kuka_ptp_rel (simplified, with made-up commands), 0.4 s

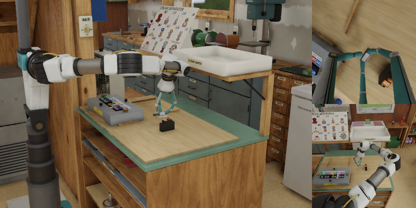R joints 104 51 -114 81 -63 69 -67, 598 -209 942, 1 31 -95, -2 -95 -31, 21, tips 0 -11 197, 19 6 199, -19 5 198. Torso joints 347. Base. Camera -300 -1802 1558, 46 84 -30, 88 -48 -1

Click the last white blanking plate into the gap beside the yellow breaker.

PTP_REL {A1 4.78, A2 -1.94, A3 0.52, A4 9.10, A5 -0.33, A6 -0.40, A7 11.25}
GRIP(6.3)
SET_torso({t1 0.9})
